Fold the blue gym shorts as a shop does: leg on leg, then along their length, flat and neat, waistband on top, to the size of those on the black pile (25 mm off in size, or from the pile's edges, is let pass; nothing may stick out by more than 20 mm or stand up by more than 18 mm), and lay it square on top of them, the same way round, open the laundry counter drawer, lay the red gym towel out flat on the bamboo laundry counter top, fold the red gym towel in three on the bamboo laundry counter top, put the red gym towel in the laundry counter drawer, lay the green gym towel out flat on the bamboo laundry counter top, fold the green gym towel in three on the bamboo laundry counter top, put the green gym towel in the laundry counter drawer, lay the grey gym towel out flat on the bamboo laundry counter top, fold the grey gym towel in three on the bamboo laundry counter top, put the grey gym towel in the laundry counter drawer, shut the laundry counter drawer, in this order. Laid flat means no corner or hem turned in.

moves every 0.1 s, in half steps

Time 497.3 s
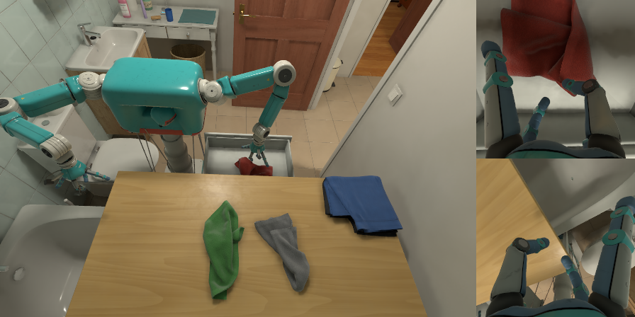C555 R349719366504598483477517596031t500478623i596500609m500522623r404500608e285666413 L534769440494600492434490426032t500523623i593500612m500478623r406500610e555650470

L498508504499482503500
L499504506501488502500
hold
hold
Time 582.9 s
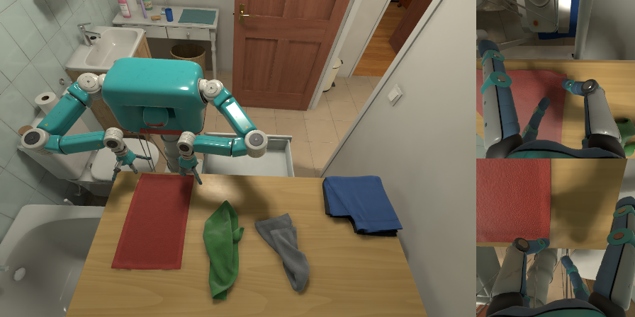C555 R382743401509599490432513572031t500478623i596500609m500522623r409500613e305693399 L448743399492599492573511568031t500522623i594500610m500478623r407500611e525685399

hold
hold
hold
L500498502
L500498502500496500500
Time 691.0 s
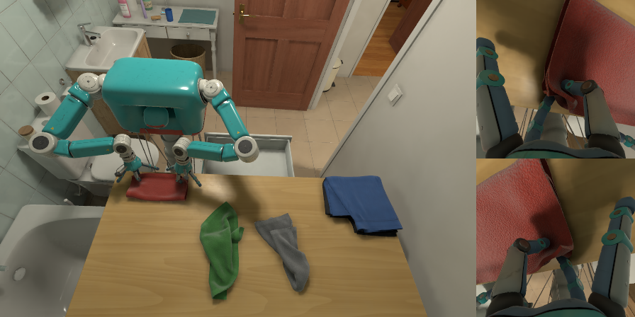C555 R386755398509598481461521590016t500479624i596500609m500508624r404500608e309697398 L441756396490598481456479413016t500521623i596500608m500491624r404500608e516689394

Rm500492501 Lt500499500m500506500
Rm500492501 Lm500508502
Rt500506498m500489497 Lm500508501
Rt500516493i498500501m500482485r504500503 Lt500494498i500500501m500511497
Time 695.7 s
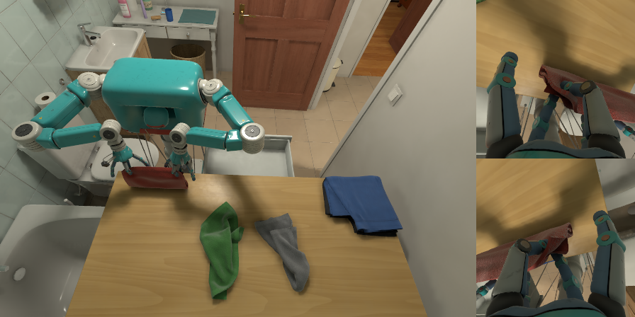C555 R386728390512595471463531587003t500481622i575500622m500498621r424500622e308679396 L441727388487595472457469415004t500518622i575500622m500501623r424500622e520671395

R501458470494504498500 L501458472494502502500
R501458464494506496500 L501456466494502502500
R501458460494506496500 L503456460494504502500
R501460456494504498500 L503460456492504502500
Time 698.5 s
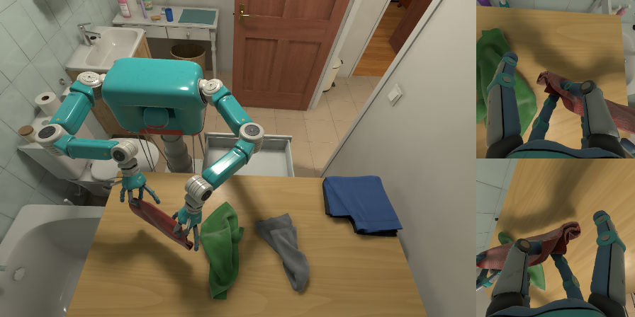C555 R414712346510587452516546587002t500481623i575500622m500497621r424500622e337673388 L459712314471587461429453448003t500518623i575500622m500502623r424500622e519670394

R518496484498508496500 L509494470496506500500
R516496486500506496500 L509496472496504500500
R510496494500504498500 L506496484
R502496500 L500496496
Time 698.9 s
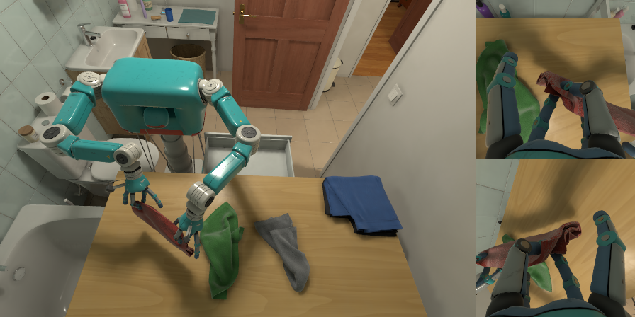C555 R417712343509587451521546586002t500481623i575500622m500497621r424500622e341673387 L460712309469587461428452450003t500518623i575500622m500502623r424500622e515670392

hold
hold
hold
E500499
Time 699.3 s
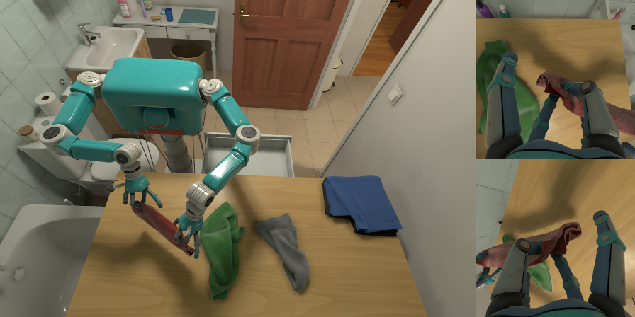C555 R416712343510587451521546586002t500481623i575500622m500497621r424500622e341673387 L460712309470587460428452450003t500518623i575500622m500502623r424500622e515670392

E505485
E513460
E521438
E522434
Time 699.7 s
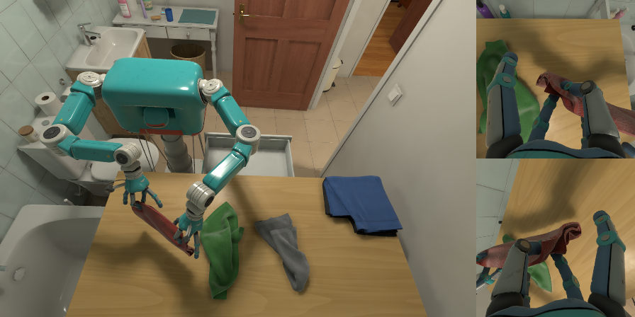C555 R416712343510587451521546586002t500481623i575500622m500497621r424500622e341673387 L460712309470587460428452450003t500518623i575500622m500502623r424500622e515670392

E516452
hold
hold
hold
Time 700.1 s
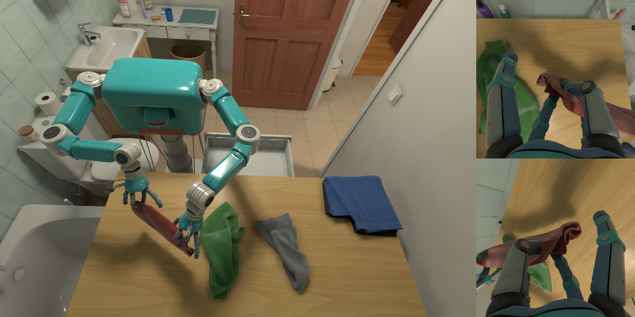C555 R416712343510587451521546586002t500481623i575500622m500497621r424500622e341673387 L460712309470587460428452450003t500518623i575500622m500502623r424500622e515670392

hold
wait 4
B494500500
B482500500
B470500500
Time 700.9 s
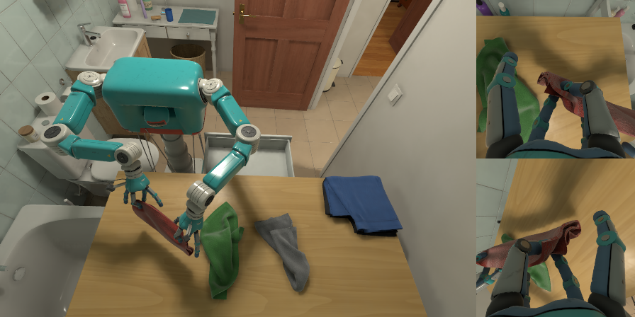C555 R417713345510587452521546586002t500481623i575500622m500497621r424500622e341673391 L460712312470587461428452450003t500518623i575500622m500502623r424500622e515670396

B459500501
B450500501
R500496502 B443500501
B440500501
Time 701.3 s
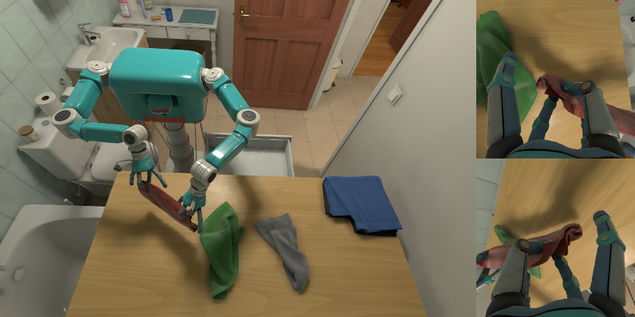C555 R417712367510587451521546586002t500481623i575500622m500497621r424500622e342673412 L461712334470587460428452450003t500518623i575500622m500502623r424500622e516670417

B439500501
B442500502
B447500502
B456500502
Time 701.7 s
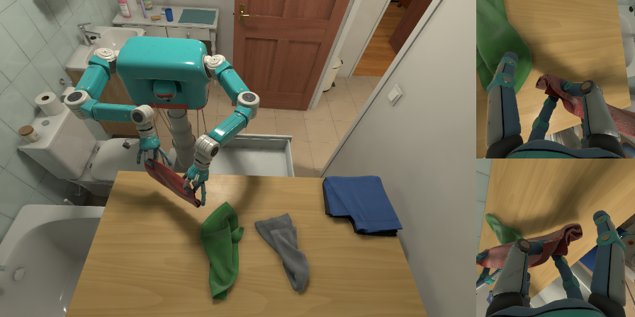C555 R418712390510587451521546586002t500481623i575500622m500497621r424500622e342673437 L461711357470587460428452450003t500518623i575500622m500502623r424500622e517670442

B467500502
B480500502
B492500503
B498500509
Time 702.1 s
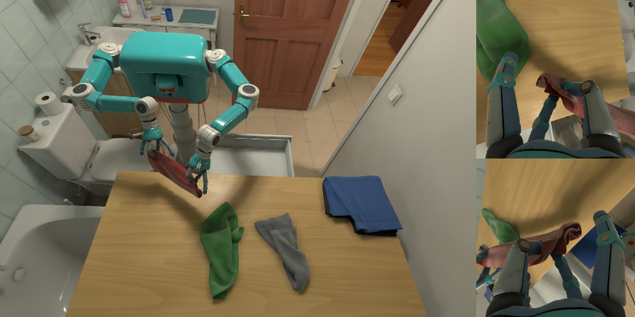C555 R419712403510587451520546586002t500481623i575500622m500497621r424500622e343673447 L462711369470587460428452450003t500518623i575500622m500502623r424500622e517670452

B500500520
L503494506 B501500531
B501502542
R502498500 L504498501 B501503552
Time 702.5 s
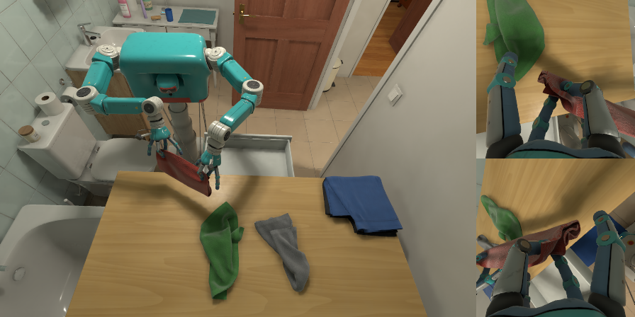C555 R429712404514587452512546588002t500481623i575500622m500497621r424500622e350673441 L476711375474587457433452444003t500518623i575500622m500502623r424500622e523670462

B501505561
L504498501 B500507566
R499496502 B500509569
R499496502 B501512572
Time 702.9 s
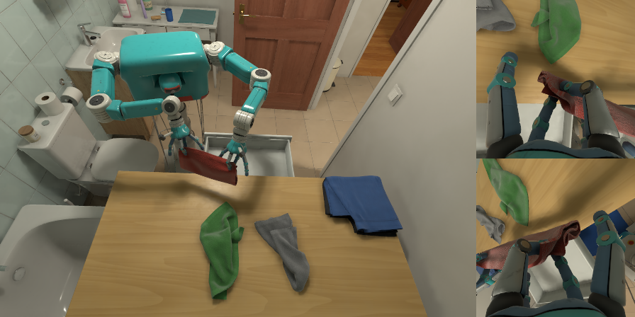C555 R453712409523587456495546588002t500482622i575500622m500497621r424500622e368673429 L505711390483587453445452432003t500518623i575500622m500502623r424500622e533670485

B501515572
B501517568
B502520565
B503523560
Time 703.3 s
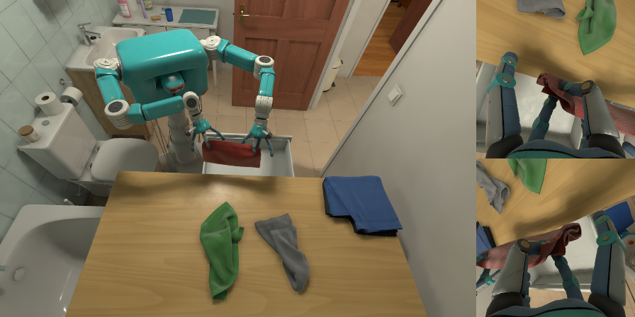C555 R476712420532587462476546585002t500482622i575500622m500497621r424500622e389673422 L531711413493587450461452421003t500518623i575500622m500501623r424500622e539670512

B504525548
B504527535
B503529521
R496496499 L497496500500500500500 B502530512
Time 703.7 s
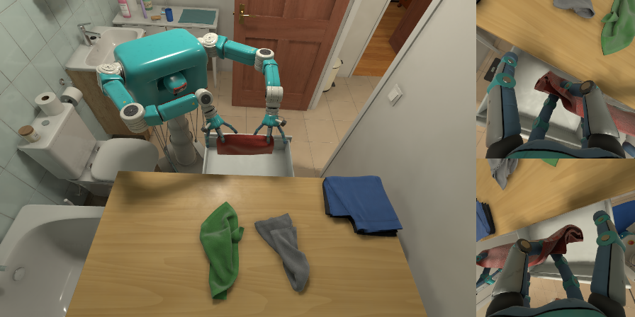C555 R489712427536587466466546582002t500482622i575500622m500497621r424500622e402673419 L544712426499587450471452417003t500518623i575500622m500501623r424500622e539670526

hold
R496496504 L499494501
hold
R497498500
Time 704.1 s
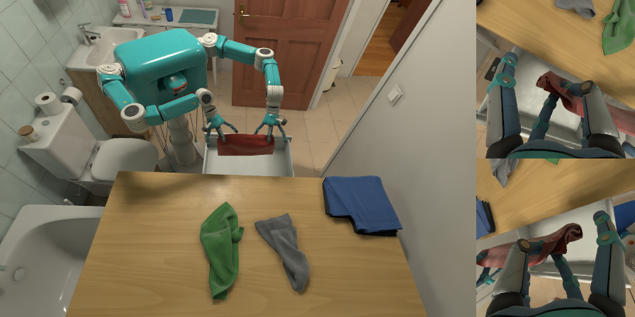C555 R490712428537587467465546581002t500482622i575500622m500497621r424500622e403673418 L545711427499587450472452417003t500518623i575500622m500501623r424500622e539670527

hold
hold
hold
hold
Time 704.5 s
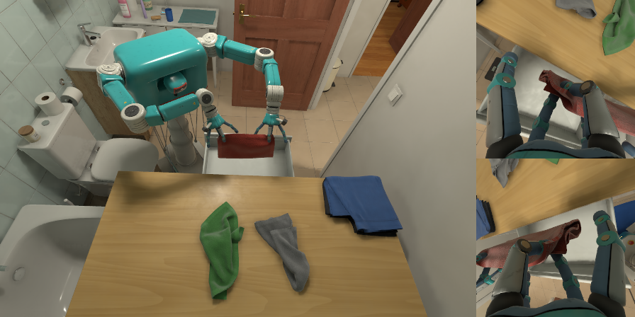C555 R490712428537587467465546581002t500482622i575500622m500497621r424500622e403673418 L545711428499587450472452417003t500518623i575500622m500501623r424500622e539670527

B500500500
E501503
R499496504 E506514
R497496500 L496496499 E512527
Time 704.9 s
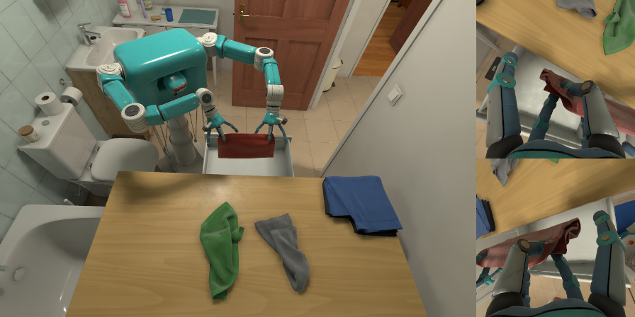C555 R490712429537587467465546581002t500482622i575500622m500497621r424500622e403673419 L545711428500587450472452417003t500518623i575500622m500501623r424500622e539670527

E513530
L497498500500500500500
hold
L499496501
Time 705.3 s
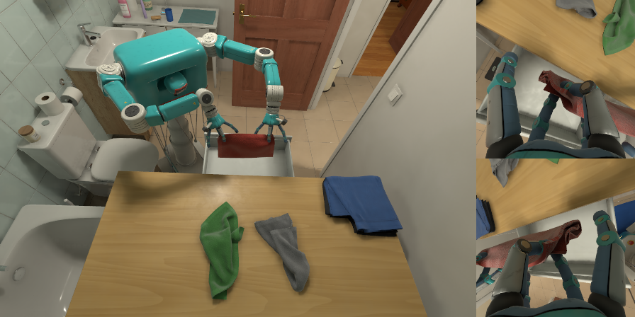C555 R490712428537587467465546581002t500482622i575500622m500497621r424500622e403673418 L545711428499587450472452417003t500518622i575500622m500501623r424500622e539670527

R497496500
hold
hold
hold
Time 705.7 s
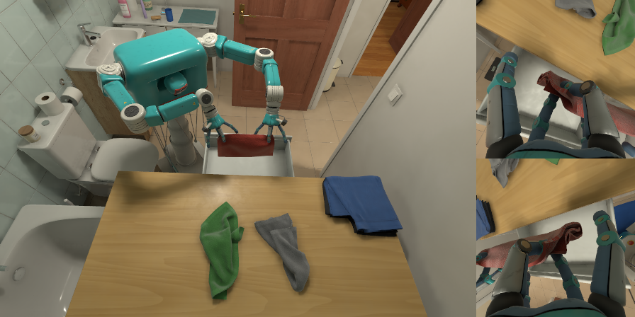C555 R490712428537587467465546581002t500482622i575500622m500497621r424500622e403673418 L545711427499587450472452417003t500518622i575500622m500501623r424500622e539670526

R500498503 L501496504
R500498503
L501498504
hold
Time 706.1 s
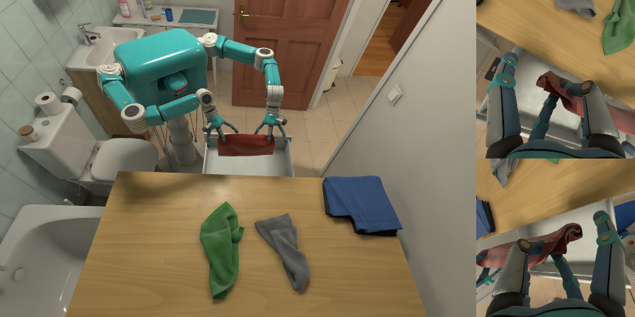C555 R490712428537587467465546581002t500482622i575500622m500497621r424500622e403673418 L545711427499587450472452417003t500518623i575500622m500501623r424500622e539670527

hold
hold
hold
hold
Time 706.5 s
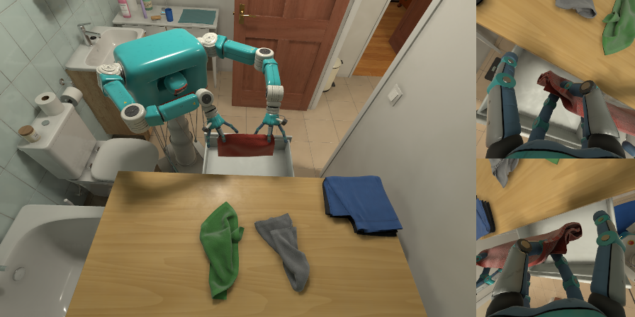C555 R490712428537587467465546581002t500482622i575500622m500497621r424500622e403673418 L545712428499587450472452417003t500518623i575500622m500501623r424500622e539670527

hold
hold
hold
R497510500 L496510498
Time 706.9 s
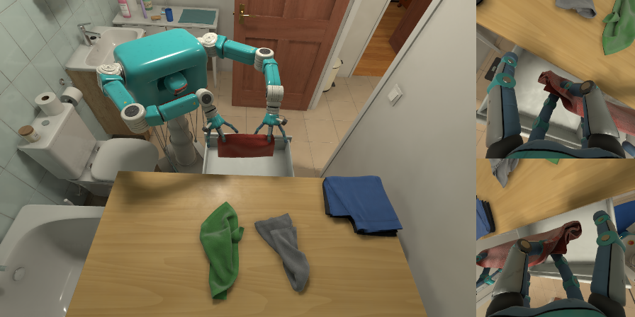C555 R490712428537587467465546581002t500482622i575500622m500497621r424500622e403673418 L545712428499587450472452417003t500518623i575500622m500501623r424500622e539670527

R494526497501500499500 L493526496499498499500
R490536495503502497500 L492536494
R489538494 L492540494497498500500
R490542495501502499500 L492544494497496500500
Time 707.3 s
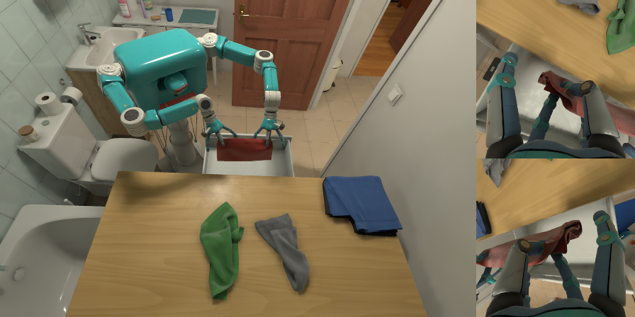C555 R489720427538587468466545582002t500482622i575500622m500497621r424500622e401678417 L544719426500586449472451417003t500518623i575500622m500501623r424500622e539674526

R493546496503502497500 L492548494
R492550494 L492548494499496499500
R492550494503500497500 L493552496
R492552497503502497500 L494554497497496500500
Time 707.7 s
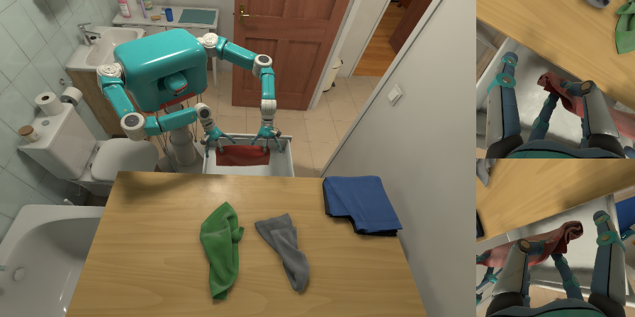C555 R488731425539587469468544584002t500482622i575500622m500497621r424500622e398684416 L542731424502586448474451417003t500518623i575500622m500501623r424500622e538680525

R493554498503502497500 L496554498
R497552500 L497552500499498499500
R497550500500500497500 L497552500499498499500
R497550503 L500550500
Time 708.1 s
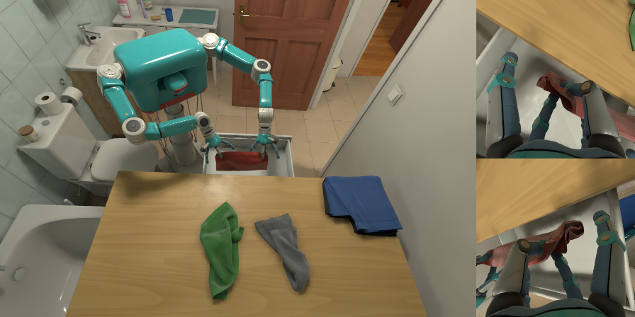C555 R487743425540587470469544585002t500482622i575500622m500497621r424500622e397692417 L541743424503585447475450417003t500518623i575500622m500501623r424500622e537686524

R497548503 L501548501
R499546501 L501544501
R499542501 L500542503
R499538501 L499538501
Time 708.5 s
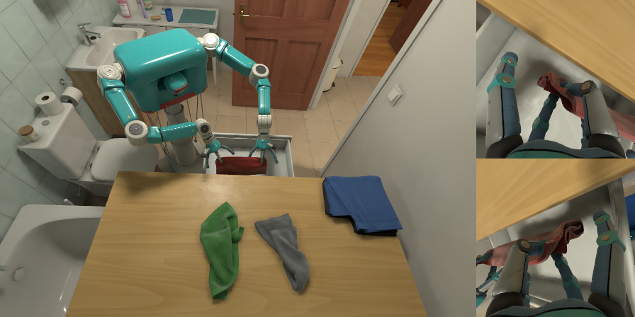C555 R487754425540586470469544585002t500482622i575500622m500497621r424500622e397698418 L541754424503585447475449417003t500518623i575500622m500501623r424500622e535692523

R499530501 L500530503
R497518500 L499516501
hold
hold
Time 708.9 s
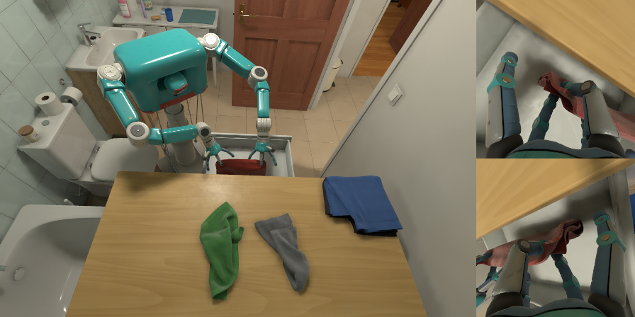C555 R487759425541586470469544585002t500482622i575500622m500497621r424500622e397700419 L541759424503585447475450417003t500518623i575500622m500501623r424500622e534695522

L501496501
hold
hold
R497496503
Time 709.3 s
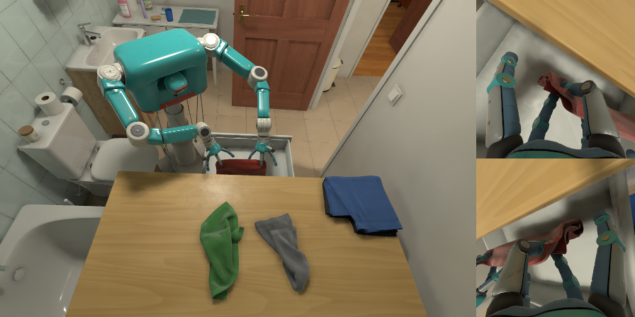C555 R487759425541586470469544585002t500482622i575500622m500497621r424500622e397700419 L541759424503585447475450417003t500518623i575500622m500501623r424500622e534695522

hold
hold
hold
hold
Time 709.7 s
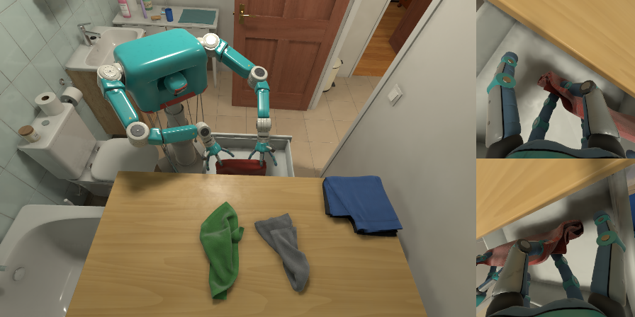C555 R487759425541586470469544585002t500482622i575500622m500497621r424500622e397700419 L541759424503585447475449417003t500518623i575500622m500501623r424500622e534695522

hold
hold
R498504510501500501500 L501504510503498500500
R499510517501498504500 L499512517504498502500
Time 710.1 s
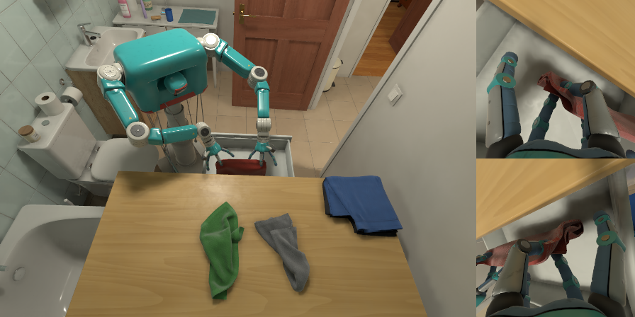C555 R487759426540587470469543585002t500482622i575500622m500497621r424500622e397700420 L541759424503585448475450417003t500518623i575500622m500501623r424500622e534695522

R499516523500496506500 L499516523506498500500
R498518527500496506500 L502518526507498502500
R496518528501496504500 L500518527507500502500
R499520528501494504500 L499520528508500500500
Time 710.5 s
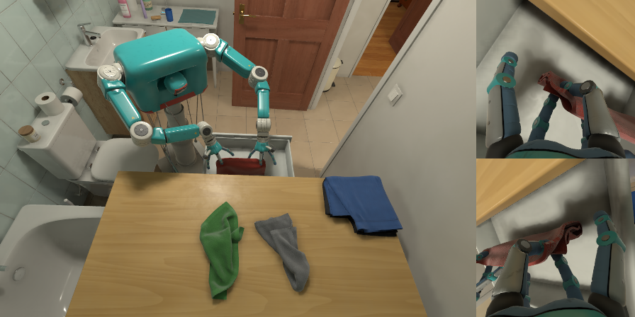C555 R487764431538588472465542584002t500482622i575500622m500497621r424500622e399702422 L541764429503588452476454414003t500518622i575500622m500501623r424500622e535696525

R500522533500494506500 L502520531508502500500
R499522534500494506500 L502520534507504502500
R500520535498492504500 L500522535507504502500
R499520534498492504500 L500522535507502502500
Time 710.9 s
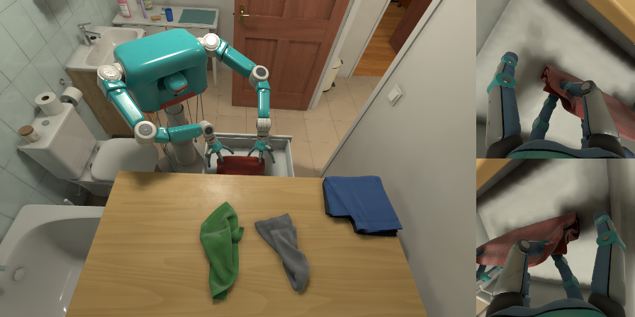C555 R487769438536590473459541582002t500482622i575500622m500497621r424500622e402705426 L542769436501590457474459413003t500518622i575500622m500501623r424500622e536698528

R499522534501494504500 L502522534507502502500
R499524534501494504500 L500524533507504502500
R499526534500492506500 L500524530507504502500
R499526531500492506500 L500524530507504502500
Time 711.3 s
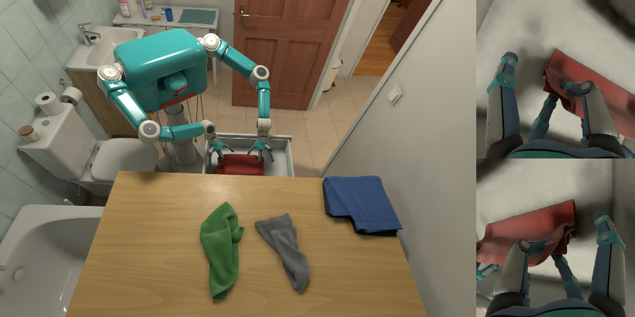C555 R487775445534591475453539580002t500482622i575500622m500497621r424500622e404708430 L542775443499593462472463411003t500518622i575500622m500501623r424500622e537699531

R499524528501492504500 L500524527507504502500
R499524525501492504500 L501524524507504502500
R498524521501492504500 L501524521507504502500
R499524520500492503500 L501524521507504502500
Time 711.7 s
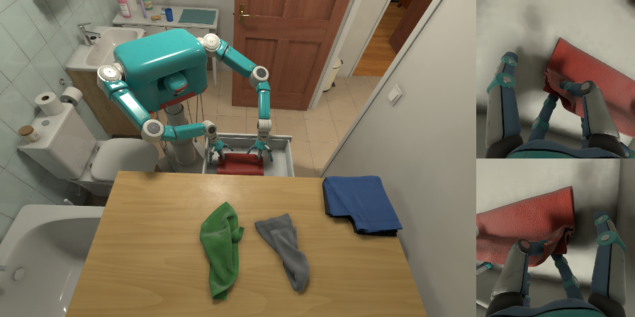C555 R487781450532592478447536577002t500482622i575500622m500497621r424500622e406710433 L542781449496594467470468410003t500518622i575500622m500501623r424500622e537702533

R498522518500494503500 L501520518507504502500
R498516515500496503500 L500516514506504503500
R500508508501496501500 L500508508m500529474
hold
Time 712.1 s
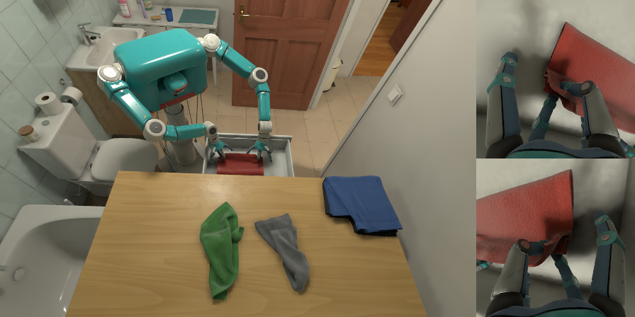C555 R487785453531593480444535575002t500482622i575500622m500497621r424500622e407712436 L542785452494596471468471410003t500518622i575500622m500501623r424500622e536704533

R499498501500500500500
L499498501
R499496501
hold
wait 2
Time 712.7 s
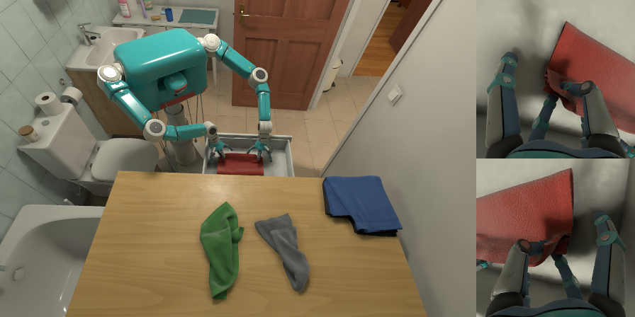C555 R487785453531593480444535575002t500482622i575500622m500497621r424500622e407712436 L542786452494595471468471410003t500518622i575500622m500501623r424500622e536704533

hold
R499498501 L500498503t500479488
R498498504t500515492i504500498m500484486r496500498 Lt500485492i504500498m500519483r496500498
Rt500499498i513500493m500510499r489500494 L500498506t500501498i512500494m500494497r487500493
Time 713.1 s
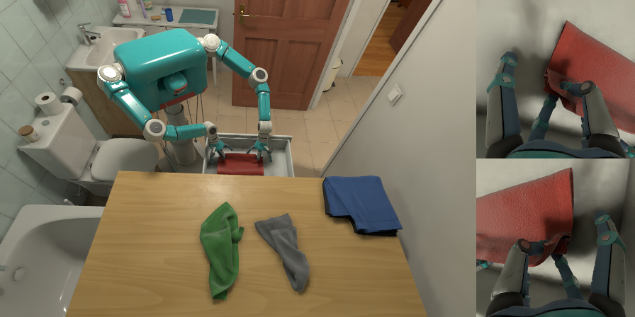C555 R487786453531593480444535575002t500482622i577500621m500498621r423500621e407712436 L542786452494595471468471410004t500517622i577500621m500500623r423500621e536704533

R498498504t500485500i517500490m500534502r484500491 L500498506t500515500i515500491m500469500r486500492
Rt500482501i515500490m500538502r485500491 Lt500519501i513500492m500464500r485500490
Rt500482501i511500492m500535501r489500492 Lt500519502m500465500r489500492
Rt500492501m500517500 Lt500508501i505500496m500482500
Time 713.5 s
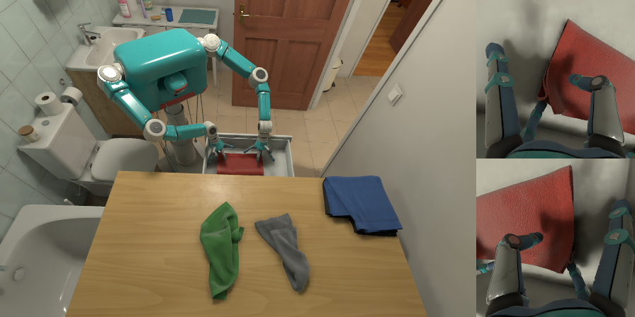C555 R487786454531593480444535575057t500464623i594500610m500534623r407500611e407713436 L542786453494596471468471410057t500536623i590500614m500466623r406500611e536704533

Rt500498500i504500497m500506500r497500497 Lt500502500m500494500
Rt500501500r497500498 Li503500497r499500499
Lt500499500i503500497
Rt500501500m500499500 Li503500497
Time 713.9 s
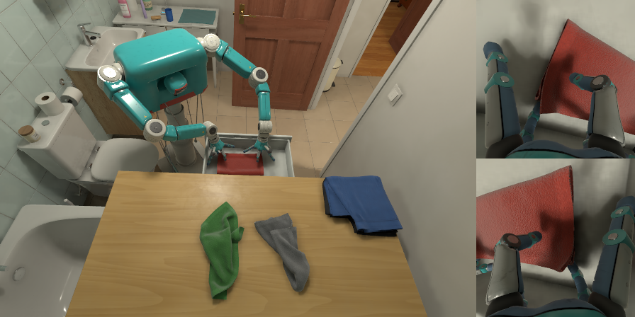C555 R487786454531593480444535575060t500464623i597500608m500536623r405500609e407713436 L542786453494596471468471410059t500536623i591500613m500464623r405500610e536704533

R500498503 Li505500496r499500499
L499498501r498500498
hold
hold
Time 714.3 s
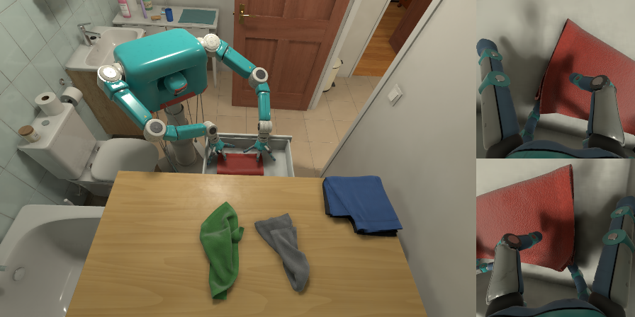C555 R487786454531593480444535575058t500464623i596500608m500536623r404500608e407713437 L542786453494595471468471410059t500536623i595500610m500464623r405500610e536704533

hold
hold
hold
hold
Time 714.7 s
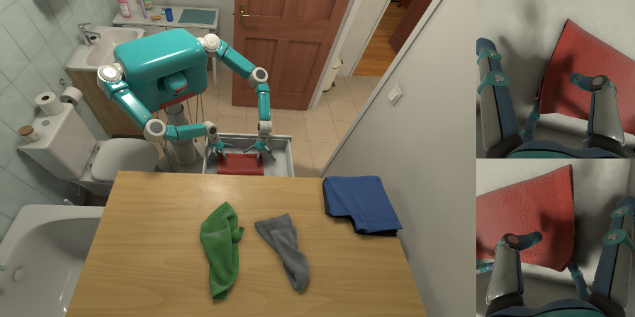C555 R487786454531593480444535575058t500464623i596500608m500536623r404500608e407713437 L542786453494596471468471410059t500536623i596500609m500464623r405500610e536704533

hold
hold
R499480501 L500480503
R497464503 L501464504
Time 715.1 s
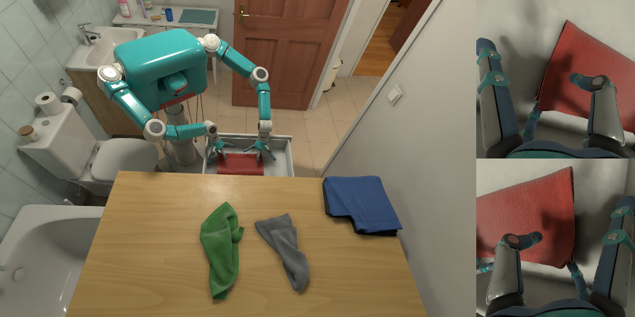C555 R487783454531593480444535575058t500464623i596500608m500536623r404500608e407712436 L542784453494595471468471410059t500536623i596500609m500464623r405500610e537703534

R497454503 L503454503
R497452503 L501452501
R496448501500502500500 L501448499499500499500
R494444500499502499500 L501446499
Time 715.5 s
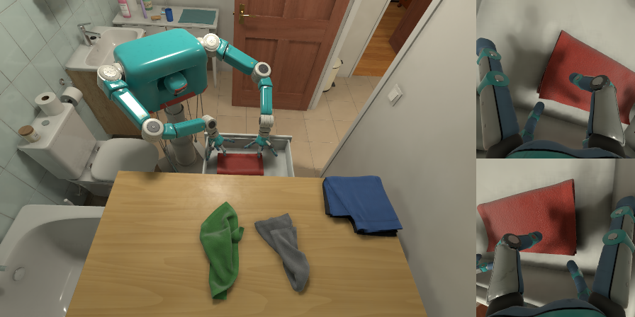C555 R486773454531593479445535575058t500464623i596500608m500536623r404500608e407707432 L543774453495595471468470410059t500536623i596500609m500464623r405500610e540698536

R493442498499502499500 L503444497497500500500
R492440494499502499500i499500500 L500444494497500500500
R490440490501504499500i501500499 L502442493496500498500
R491438487501504499500 L500442489
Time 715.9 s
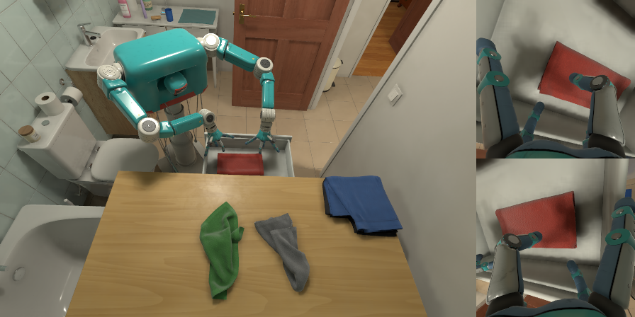C555 R485761452532592479447536577058t500464623i596500609m500536623r404500608e406702427 L544762451495595468468468411059t500536623i596500609m500464623r405500610e542691538

R489438485499504499500 L500444486497500500500
R488440484 L501444483497500500500
R487442480499502499500 L502446482497500500500
R485442478 L502448479496500498500
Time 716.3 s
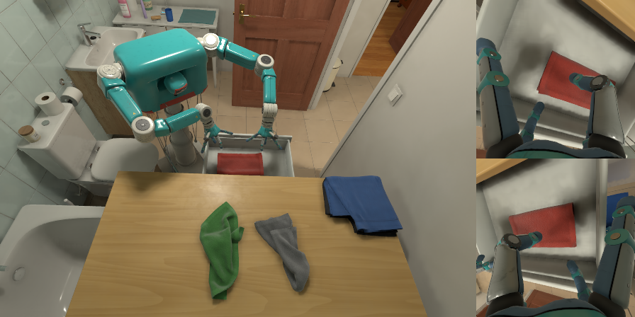C555 R482748448532592477448537577058t500464623i597500608m500536623r404500608e403695422 L544750447495594466468467412059t500536623i596500609m500464623r405500610e542686537

R485444475499504499500 L501452477496500498500
R485448475 L499454476
R485452475 L499458476497500500500
R485456475501502499500 L499462476497500500500
